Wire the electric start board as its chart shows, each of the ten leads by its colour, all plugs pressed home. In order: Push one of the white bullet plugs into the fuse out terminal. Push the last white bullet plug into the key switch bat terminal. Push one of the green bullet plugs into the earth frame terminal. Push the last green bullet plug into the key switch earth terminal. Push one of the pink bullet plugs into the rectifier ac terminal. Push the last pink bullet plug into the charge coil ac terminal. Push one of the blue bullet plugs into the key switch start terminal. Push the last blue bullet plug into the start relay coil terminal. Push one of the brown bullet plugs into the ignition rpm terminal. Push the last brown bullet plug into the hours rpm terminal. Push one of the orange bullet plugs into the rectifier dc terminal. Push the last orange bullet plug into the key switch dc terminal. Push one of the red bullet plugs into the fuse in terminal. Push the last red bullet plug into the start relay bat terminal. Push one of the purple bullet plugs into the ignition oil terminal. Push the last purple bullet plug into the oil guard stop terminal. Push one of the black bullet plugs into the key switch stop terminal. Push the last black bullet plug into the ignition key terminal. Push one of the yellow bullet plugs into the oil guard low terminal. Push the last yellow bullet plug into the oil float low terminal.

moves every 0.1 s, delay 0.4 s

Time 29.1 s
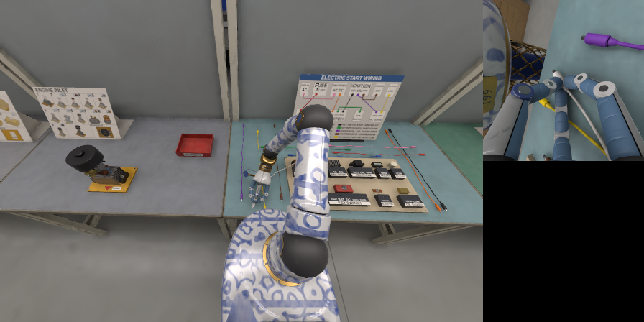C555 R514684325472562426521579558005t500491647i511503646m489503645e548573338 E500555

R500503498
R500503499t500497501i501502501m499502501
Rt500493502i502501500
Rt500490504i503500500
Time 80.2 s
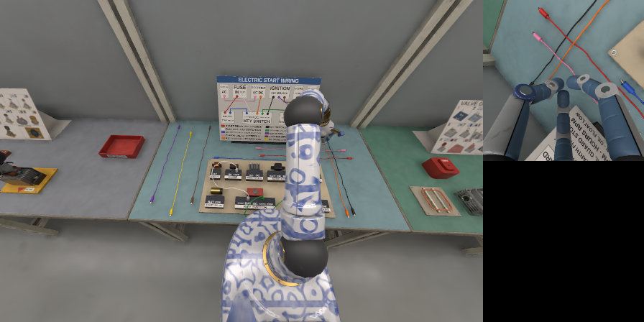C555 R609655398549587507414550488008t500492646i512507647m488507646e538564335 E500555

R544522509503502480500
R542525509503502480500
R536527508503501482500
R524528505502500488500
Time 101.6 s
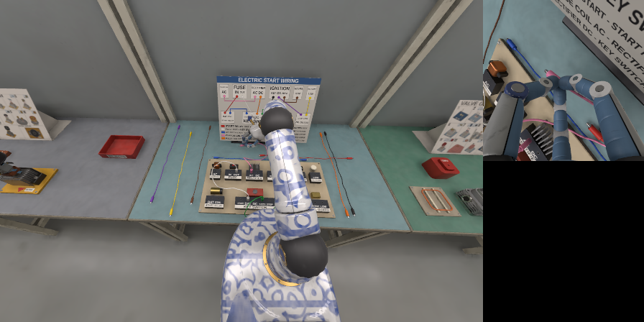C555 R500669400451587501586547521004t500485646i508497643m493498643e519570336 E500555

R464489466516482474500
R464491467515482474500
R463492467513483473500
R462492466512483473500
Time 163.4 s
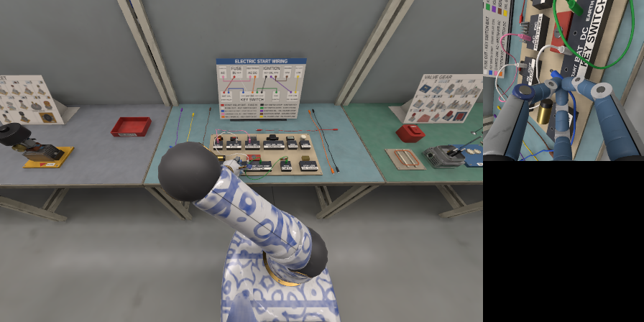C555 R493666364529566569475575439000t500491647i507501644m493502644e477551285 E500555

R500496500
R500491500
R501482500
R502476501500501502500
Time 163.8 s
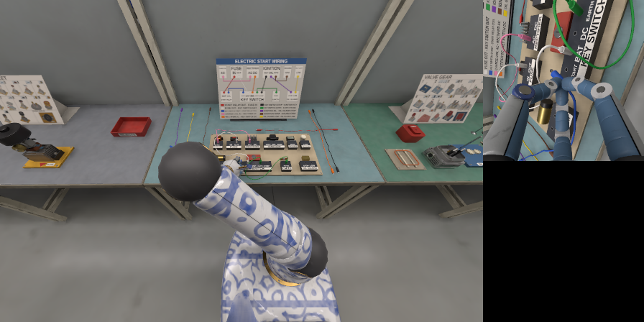C555 R493666364529566569474575439000t500491647i507501644m493502644e477552285 E500555

R503478503500507513500
R504484504500514524500
R505490504500518530500
R505493504499520533500
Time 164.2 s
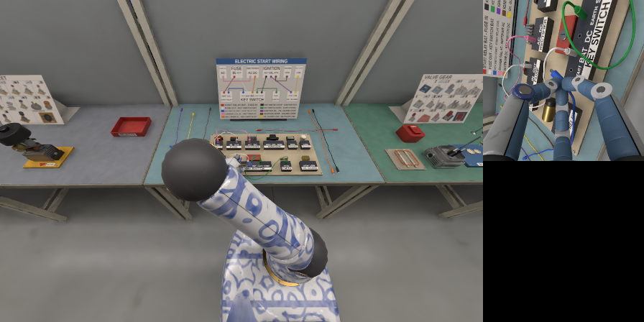C555 R494659364529567569473574439000t500491647i507501644m493502644e483546283 E500555

R506496504497522533500
R506497504495522532500
R505498504493523532500
R506499503492523531500
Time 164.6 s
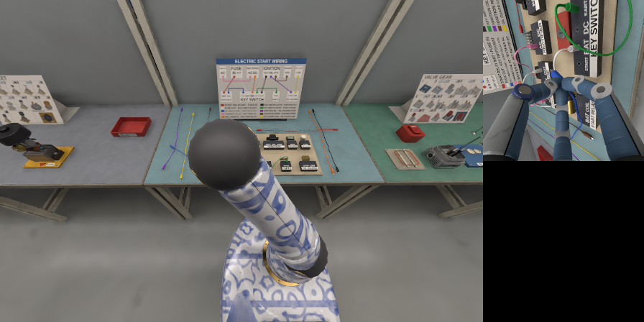C555 R495655366513577562427550453000t500491647i507501644m493502644e496538285 E500555

R506500504492522528500
R505500504491521526500
R504500503490521526500
R505501504488523527500
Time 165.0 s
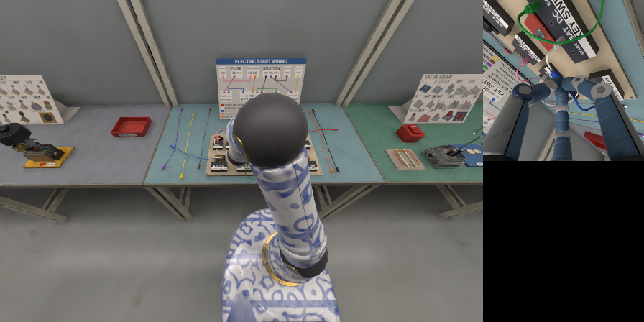C555 R497655367495585553402506481000t500491647i507501644m493502644e512533292 E500555

R506501505486525528500
R505501505484525528500
R505503505484522525500
R505507506485519521500e530513517
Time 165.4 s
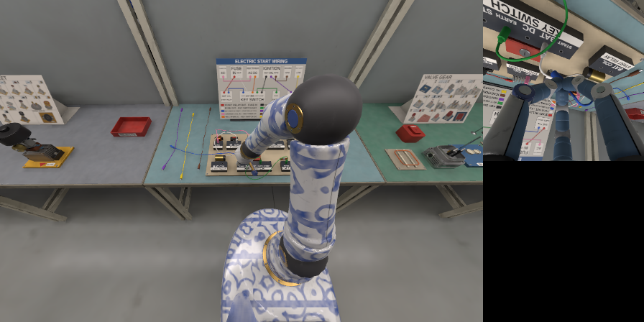C555 R498655368479587543406469516000t500491647i507501644m493502644e531533300 E500555

R504510505490513514500e525513516
R503510502496506506500e518511512
R501507501
hold
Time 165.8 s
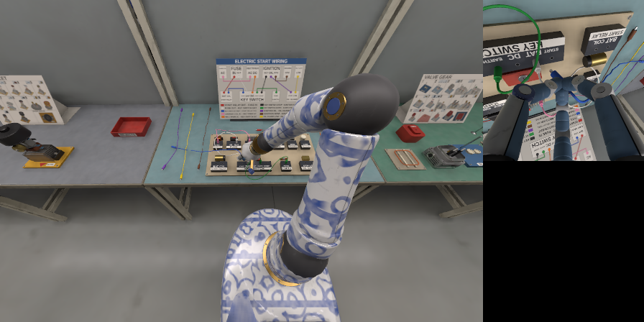C555 R500657370463586534428450549000t500491647i507501644m493502644e546537306 E500555

hold
hold
R497504501
R495508502500499501500
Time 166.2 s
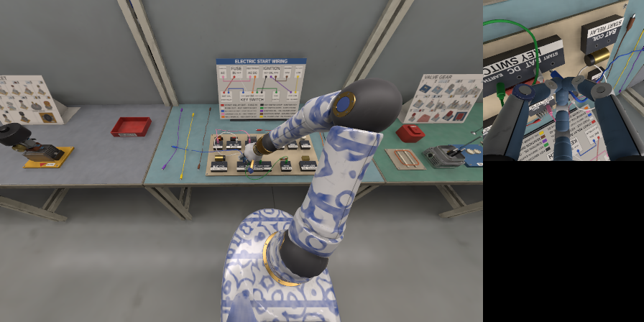C555 R501660371460586533434448555000t500491647i507501644m493502644e551540310 E500555

R493511503
R493511503
R495509503
R498506504
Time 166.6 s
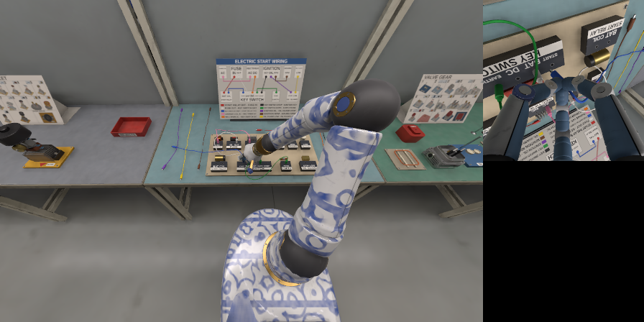C555 R499662371460586533434448554000t500491647i507501644m493502644e552542312 E500555

R499504505
R499504504
R499504504
R500504504
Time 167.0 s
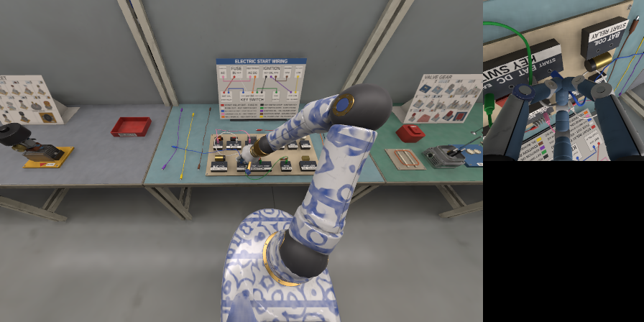C555 R497666372459585533434448554000t500491647i507501644m493502644e555546316 E500555

R500504504
R500504504
R502503501
R505502498
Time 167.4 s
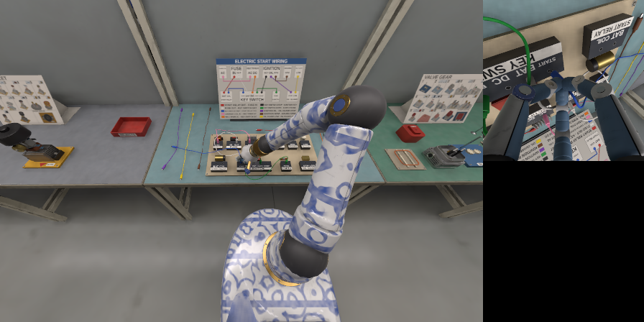C555 R497668374459585533434448554000t500491647i507501644m493502644e555548319 E500555

R507502496t500502500
R506503495t500501500
R504503496
hold
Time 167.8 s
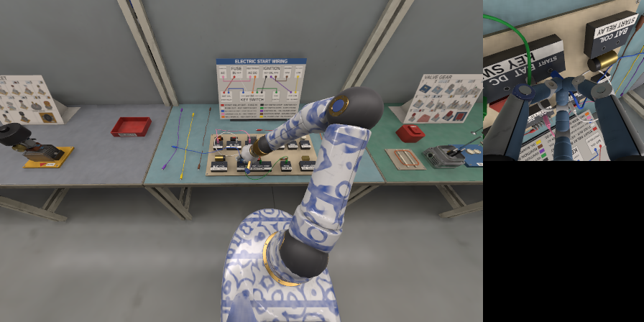C555 R498669375459585533434448554000t500491647i507502644m493502644e556549319 E500555

R501502499499500499500
hold
hold
hold
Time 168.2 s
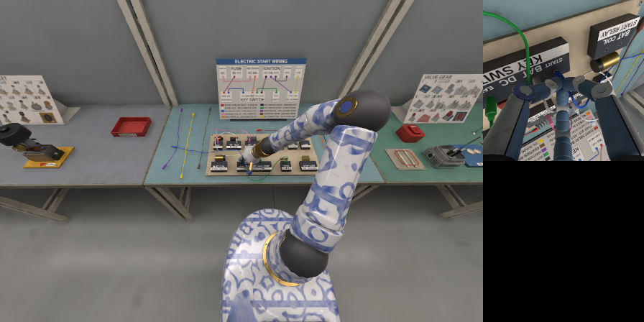C555 R499669374459585533434447554000t500491647i508502644m493502644e559550319 E500555

R501505500
R502508500
R503510500
R502510500
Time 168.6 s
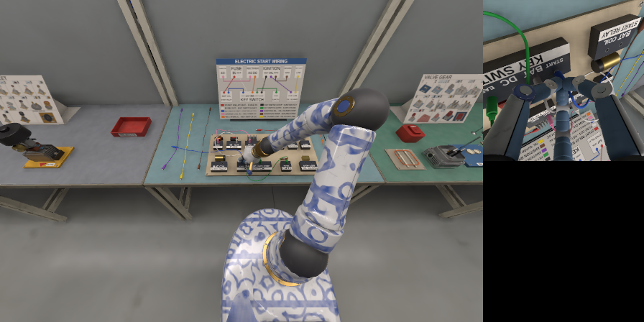C555 R499669374460585533434448554000t500491648i508502644m493502644e558549319 E500555

R501508500
R501509500
Rm514494491
hold
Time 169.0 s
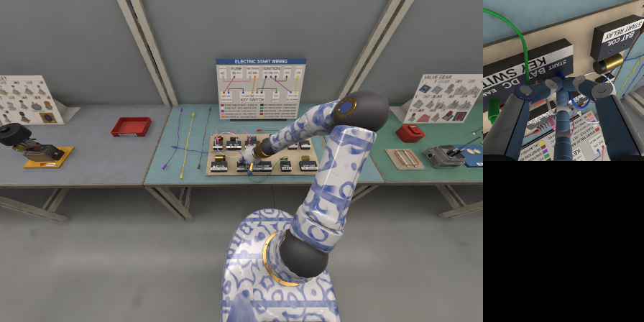C555 R500671374459585533434448554001t500491647i508503644m493503645e560551320 E500555

R500505501i486494492
R500501502i488495493
R499497502
R499494501
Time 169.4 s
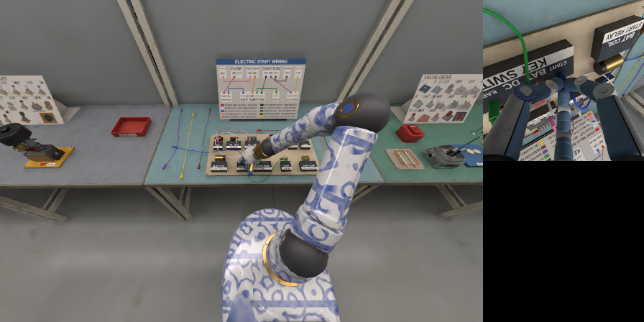C555 R500671374459585533434447553002t500492647i508504645m493505645e562552321 E500555

hold
R500497500
hold
Ri488497493
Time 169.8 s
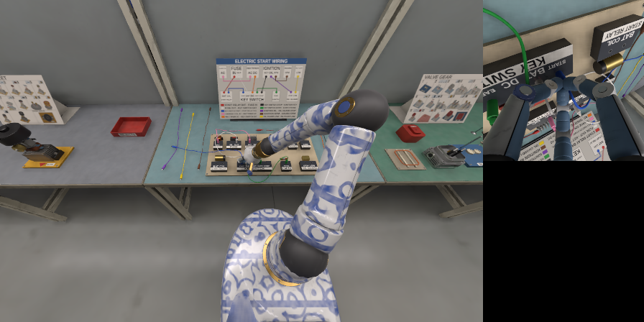C555 R500670374460586532434448554000t500491647i508502644m494502644e558550319 E500555

Ri505503500m495503501
Ri508505499m491505501
Rm491505500
Ri505504501m494504502
